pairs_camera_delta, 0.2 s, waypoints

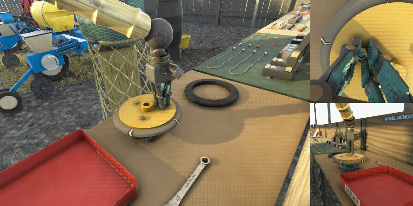R 26 -9 648, 7 83 55, -84 35 -42, 12. Base. Camera 462, -7 -83 -55

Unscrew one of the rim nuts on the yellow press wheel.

position x=+0 y=-1 z=+0 rotation rx=-1.7 ry=-20.7 rz=-13.8 grip=-12 | base forward=+0 left=+0 turn_left=+0.0
